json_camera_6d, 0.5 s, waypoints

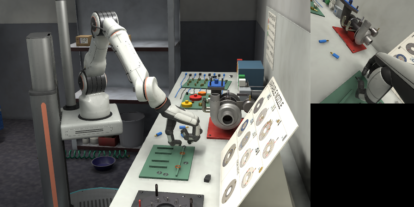R 117 165 1494, 9 95 31, 97 -15 19, 9, tips 25 45 154, 25 89 157, 9 62 105, -14 57 93, -31 56 84. Base. Camera 1450, -3 -95 -30
{"arm": {"position": [0.117, 0.165, 1.494], "rotation": [-0.229, -0.287, 0.930, 0.970, -0.152, 0.192], "gripper": 0.009, "thumb": [0.025, 0.045, 0.154], "index": [0.025, 0.089, 0.157], "middle": [0.009, 0.062, 0.105], "ring": [-0.014, 0.057, 0.093], "little": [-0.031, 0.056, 0.084]}, "base": [0.000, 0.000, 0.000]}

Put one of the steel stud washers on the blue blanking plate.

{"arm": {"position": [0.117, 0.176, 1.502], "rotation": [-0.229, -0.285, 0.931, 0.969, -0.153, 0.192], "gripper": 0.009, "thumb": [0.025, 0.045, 0.154], "index": [0.025, 0.089, 0.156], "middle": [0.009, 0.062, 0.105], "ring": [-0.014, 0.057, 0.093], "little": [-0.030, 0.056, 0.084]}, "base": [0.000, 0.000, 0.000]}
